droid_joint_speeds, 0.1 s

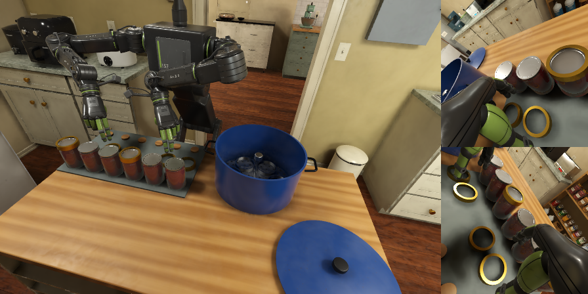R joints 84 58 -95 121 66 -49 27, 437 -142 109, -1 0 -100, 73 69 0, 88, tips 15 -5 124, 23 98 126, 6 99 126, -10 40 66, -22 39 60. L joints 98 22 -110 120 64 -101 142, 415 106 109, 1 1 -100, -73 -69 -1, 88, tips 15 4 125, 24 -98 125, 6 -99 126, -10 -40 66, -22 -40 58. Torso joints 465. Base. Camera 995 482 596, -77 -21 -60, -30 95 5

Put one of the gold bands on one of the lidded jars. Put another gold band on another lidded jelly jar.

[-0.50, -0.11, -0.09, -0.15, -0.73, 0.25, 0.35, 0.08, 0.000, 0.000, 0.000, 0.000, 0.000, 0.000, 0.000, 0.000, 0.000, 0.000, 0.000, 0.000, 0.000, 0.000, 0.000, -0.43, -0.08, -0.27, -0.21, -0.47, 0.17, 0.14, 0.08, 0.000, 0.000, 0.000, 0.000, 0.000, 0.000, 0.000, 0.000, 0.000, 0.000, 0.000, 0.000, 0.000, 0.000, 0.000, 0.001, 0.000, 0.000, 0.00]
